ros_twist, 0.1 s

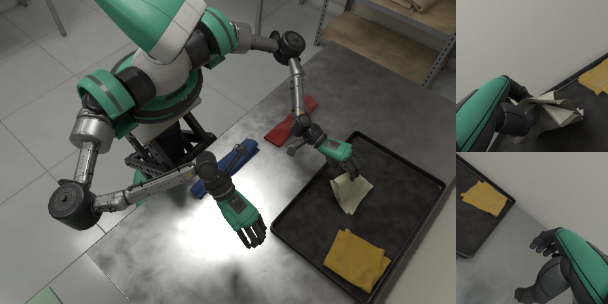R 561 -164 175, 9 0 -100, 100 0 9, 73, tips 15 3 124, 21 90 125, 4 91 125, -12 91 122, -27 89 109. L 663 214 84, 65 3 -76, -76 -6 -65, 0, tips 16 -46 121, 20 -60 125, 4 -59 125, -13 -54 122, -28 -56 109. Base. Camera 776 -465 1042, -39 42 -82, 73 68 0

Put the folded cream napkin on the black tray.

right_twist: {linear: {x: 0.000, y: 0.000, z: 0.000}, angular: {x: 0.00, y: 0.00, z: 0.00}}
right_gripper: {position: 0.073}
right_thumb: {thumb_x: 0.000, thumb_y: 0.000, thumb_z: 0.000}
right_index: {index_x: 0.000, index_y: 0.000, index_z: 0.000}
right_middle: {middle_x: 0.000, middle_y: 0.000, middle_z: 0.000}
right_ring: {ring_x: 0.000, ring_y: 0.000, ring_z: 0.000}
right_little: {little_x: 0.000, little_y: 0.000, little_z: 0.000}
left_twist: {linear: {x: -0.007, y: 0.001, z: -0.010}, angular: {x: 0.00, y: 0.00, z: 0.00}}
left_gripper: {position: 0.000}
left_thumb: {thumb_x: 0.000, thumb_y: 0.000, thumb_z: 0.000}
left_index: {index_x: 0.000, index_y: 0.000, index_z: 0.000}
left_middle: {middle_x: 0.000, middle_y: 0.000, middle_z: 0.000}
left_ring: {ring_x: 0.000, ring_y: 0.000, ring_z: 0.000}
left_little: {little_x: 0.000, little_y: 0.000, little_z: 0.000}
cmd_vel: {linear: {x: 0.000, y: 0.000}, angular: {z: 0.00}}
